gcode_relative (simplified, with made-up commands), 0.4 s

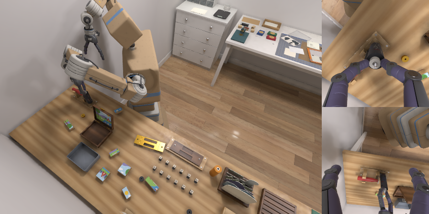R 309 -141 244, 11 17 -98, -85 53 0, 126, tips 0 -74 146, 0 74 147. L 387 88 130, 0 1 -100, -11 99 1, 19, tips 0 17 146, 0 -19 147. Base. Camera 7 856 945, -11 -57 -81, -99 15 3

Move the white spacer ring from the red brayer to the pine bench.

T2 G91 G1 X-0.9 Y-0.4 Z25.8 A0.0 B0.0 C0.0 S4.8
